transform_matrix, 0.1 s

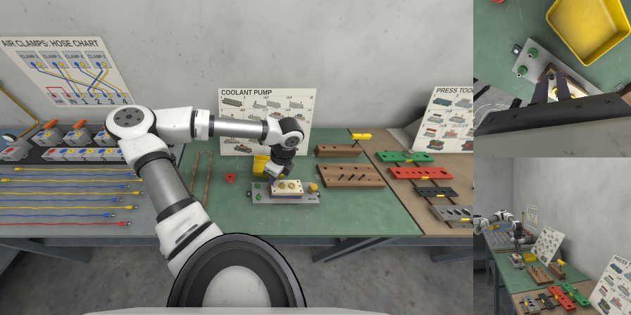R 575 -137 81, 0 0 -100, 76 -65 0, 17. Base. Head 0 49. Camera 248 0 576, 66 0 -75, 0 -100 0
matrix: 0.650 0.760 0.000 0.575 0.760 -0.650 0.000 -0.137 0.000 0.000 -1.000 0.081; gripper: 0.017
base: 0.000 0.000 0.000
head: 0.001 0.850

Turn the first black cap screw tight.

matrix: 0.641 0.767 -0.001 0.575 0.767 -0.641 0.001 -0.137 0.000 -0.001 -1.000 0.081; gripper: 0.003
